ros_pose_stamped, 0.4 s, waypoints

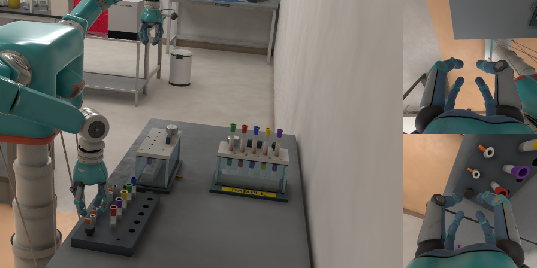R 300 -448 925, 0 0 -100, 93 -38 0, 38, tips 0 -26 123, 25 0 123, 0 26 123, -26 0 123. L 321 439 1170, -1 0 -100, 62 -78 0, 36, tips 0 25 123, 25 0 123, 0 -25 123, -25 0 123. Base. Camera 564 -1541 1555, -1 93 -36, 100 4 8
right_pose: {position: {x: 0.3003, y: -0.4475, z: 0.9251}, orientation: {x: 0.829, y: 0.559, z: 0.000, w: 0.001}}
right_gripper: {position: 0.0380}
right_thumb: {thumb_x: 0.0000, thumb_y: -0.0257, thumb_z: 0.1233}
right_index: {index_x: 0.0253, index_y: 0.0000, index_z: 0.1235}
right_middle: {middle_x: 0.0000, middle_y: 0.0257, middle_z: 0.1234}
right_ring: {ring_x: -0.0255, ring_y: 0.0000, ring_z: 0.1233}
left_pose: {position: {x: 0.3209, y: 0.4393, z: 1.1696}, orientation: {x: -0.944, y: -0.329, z: 0.004, w: 0.000}}
left_gripper: {position: 0.0363}
left_thumb: {thumb_x: 0.0000, thumb_y: 0.0247, thumb_z: 0.1229}
left_index: {index_x: 0.0245, index_y: 0.0000, index_z: 0.1234}
left_middle: {middle_x: 0.0000, middle_y: -0.0250, middle_z: 0.1229}
left_ring: {ring_x: -0.0246, ring_y: 0.0000, ring_z: 0.1229}
base: {forward: 0.0000, left: 0.0000, turn_left: 0.000}

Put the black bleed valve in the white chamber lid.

right_pose: {position: {x: 0.2986, y: -0.4483, z: 0.8717}, orientation: {x: 0.832, y: 0.555, z: -0.004, w: 0.000}}
right_gripper: {position: 0.0379}
right_index: {index_x: 0.0252, index_y: 0.0000, index_z: 0.1235}
right_middle: {middle_x: 0.0000, middle_y: 0.0256, middle_z: 0.1235}
right_ring: {ring_x: -0.0260, ring_y: 0.0000, ring_z: 0.1238}
left_pose: {position: {x: 0.3209, y: 0.4393, z: 1.1695}, orientation: {x: -0.944, y: -0.329, z: 0.004, w: 0.000}}
left_gripper: {position: 0.0360}
left_thumb: {thumb_x: 0.0000, thumb_y: 0.0246, thumb_z: 0.1228}
left_index: {index_x: 0.0244, index_y: 0.0000, index_z: 0.1235}
left_middle: {middle_x: 0.0000, middle_y: -0.0248, middle_z: 0.1228}
left_ring: {ring_x: -0.0245, ring_y: 0.0000, ring_z: 0.1229}
base: {forward: -0.0002, left: 0.0000, turn_left: 0.000}
